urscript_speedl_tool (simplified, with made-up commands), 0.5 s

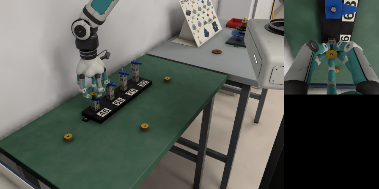R -193 506 833, 0 100 0, 6 0 -100, 26, tips 0 -19 147, 18 -6 147, 12 17 148, -13 19 147, -20 -6 147. Base. Camera 599, -1 53 85, 100 2 0

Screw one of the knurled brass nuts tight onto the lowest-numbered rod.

speedl(in_tool([0.000, 0.001, 0.000, -0.01, 0.00, 1.80]), a=5)
rq_move(245)
set_thumb([0.000, 0.043, -0.025])
set_index([-0.061, 0.021, -0.043])
set_middle([-0.029, -0.041, -0.038])
set_ring([0.039, -0.054, -0.039])
set_little([0.061, 0.020, -0.041])
set_base([0.000, 0.000, 0.000])
